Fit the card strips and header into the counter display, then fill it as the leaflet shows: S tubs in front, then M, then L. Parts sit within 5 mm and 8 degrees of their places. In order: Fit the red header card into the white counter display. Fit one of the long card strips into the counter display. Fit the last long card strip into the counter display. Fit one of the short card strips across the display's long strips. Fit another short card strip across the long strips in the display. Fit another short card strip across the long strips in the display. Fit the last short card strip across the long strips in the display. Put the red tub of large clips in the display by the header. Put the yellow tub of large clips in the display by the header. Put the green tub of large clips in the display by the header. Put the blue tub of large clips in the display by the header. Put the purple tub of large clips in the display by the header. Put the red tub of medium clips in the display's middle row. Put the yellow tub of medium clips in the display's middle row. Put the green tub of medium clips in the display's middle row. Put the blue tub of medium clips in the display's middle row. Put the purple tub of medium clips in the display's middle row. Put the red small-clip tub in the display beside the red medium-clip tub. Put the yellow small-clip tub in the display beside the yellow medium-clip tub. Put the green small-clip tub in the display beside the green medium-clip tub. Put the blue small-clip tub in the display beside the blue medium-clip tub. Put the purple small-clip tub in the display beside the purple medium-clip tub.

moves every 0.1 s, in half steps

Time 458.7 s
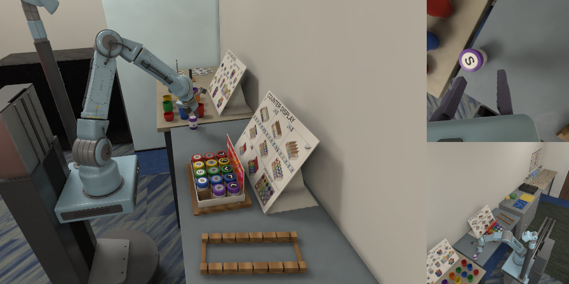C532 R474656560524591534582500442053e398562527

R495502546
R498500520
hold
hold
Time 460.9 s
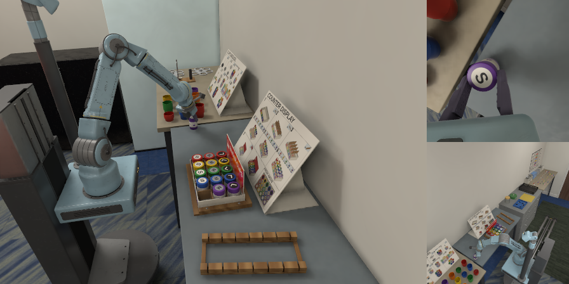C532 R472666569524591535582500442042e400566533

R505468470
R508458445
R511456421
R513458407
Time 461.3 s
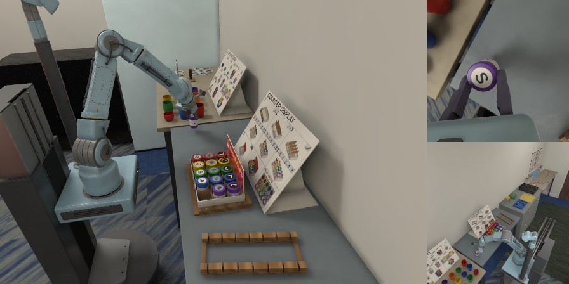C532 R474658557525590535582500442042e400560523

R513464405
R514468401
R514470401
R514474399
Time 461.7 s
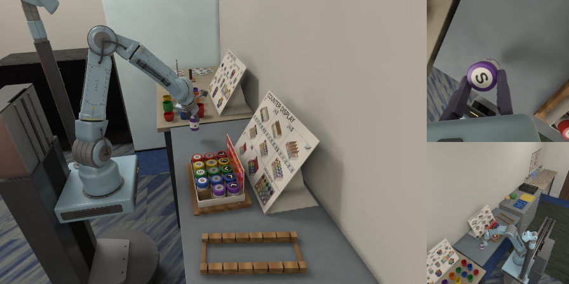C532 R476651539525590535582500443042e400554509

R514476399
R512478401500502502500
R512480399
R514482397
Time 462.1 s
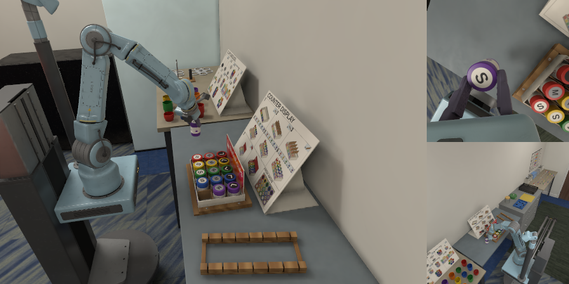C532 R479645514524591535581500442042e401551498

R514484399e513498475
R514486399
R514488397
R514490395
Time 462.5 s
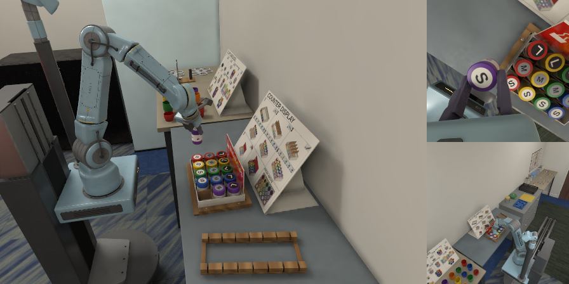C532 R483642491524590535581500442042e405551493

R514494397
R512498397
R512500399
R514502399
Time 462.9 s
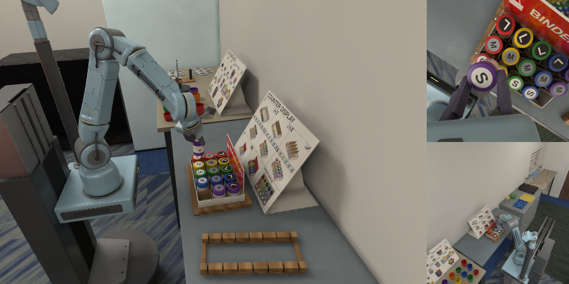C532 R486641469525590535582500442042e414553488

R514506399
R514510397
R512512397
R512516399e565534459
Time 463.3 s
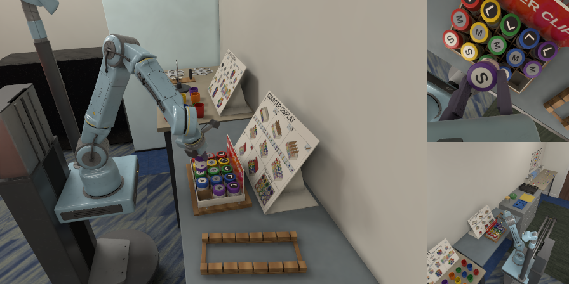C532 R489643446524590535582500442042e426558480

R511518407e559534457
R511518423
R507514440
R503508470
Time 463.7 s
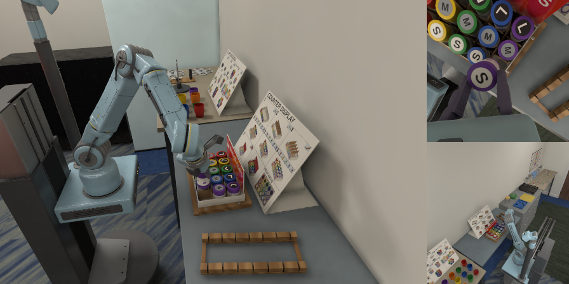C532 R491647429525590535581500442042e437564472

hold
R500500500
R500500500500500502500
hold
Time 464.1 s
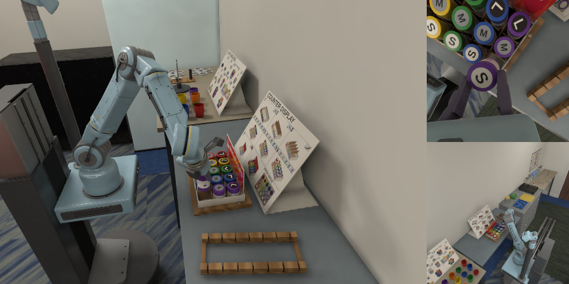C532 R491647428524590535581500442042e437565471

hold
R500520500498498498500
R500542498
R502546498500500498500
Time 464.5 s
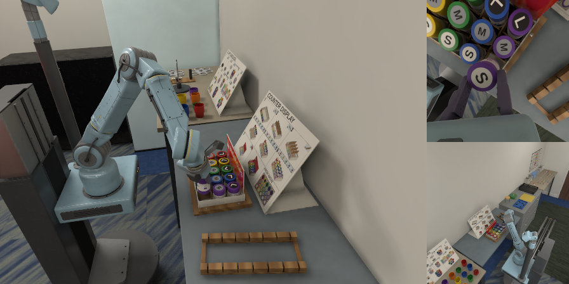C532 R491652428525591534582499443042e439566470

R500542498
R500542500
R500546500
R500540500
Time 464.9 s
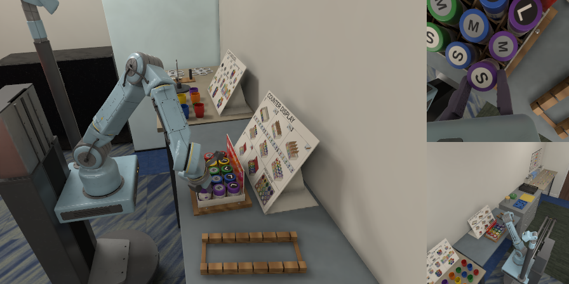C532 R491662428525590535582499442042e444570469

R500526500
R500514500
hold
hold
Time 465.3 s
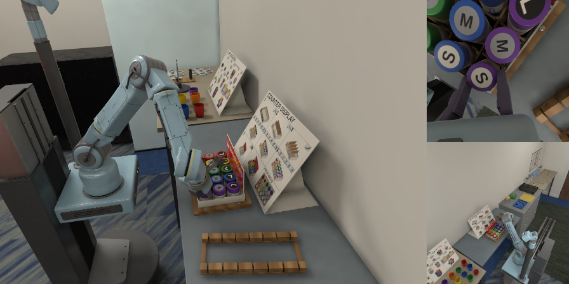C532 R492665428525590535582499442042e446572468

R500500500498500500514
hold
hold
hold
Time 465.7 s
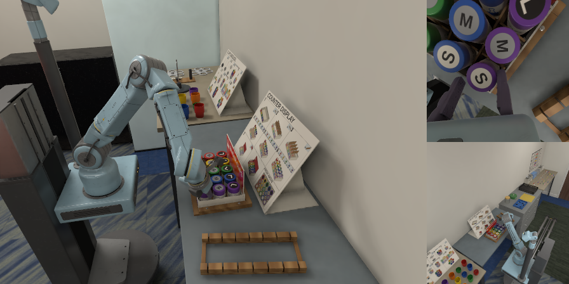C532 R492665428525591534582499442056e446572468

R500496500
R502482500
R502462496
R501434490
